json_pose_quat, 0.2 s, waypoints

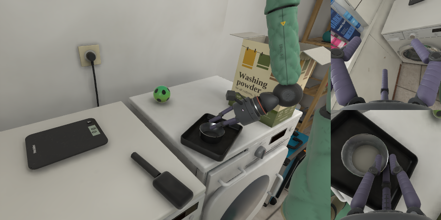R 35 -464 31, 49 -59 -64, -16 -78 60, 19. L 480 42 261, 47 -84 -29, -88 -48 -5, 102. Camera 513 -99 429, -50 -70 -51, -83 56 4
{"right": {"position": [0.035, -0.464, 0.031], "rotation": [0.329, 0.905, 0.007, 0.269], "gripper": 0.019}, "left": {"position": [0.480, 0.042, 0.261], "rotation": [0.290, 0.681, -0.423, 0.523], "gripper": 0.102}}

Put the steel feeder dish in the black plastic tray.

{"right": {"position": [0.031, -0.467, 0.055], "rotation": [0.327, 0.905, 0.013, 0.271]}, "left": {"rotation": [0.290, 0.681, -0.422, 0.523]}}
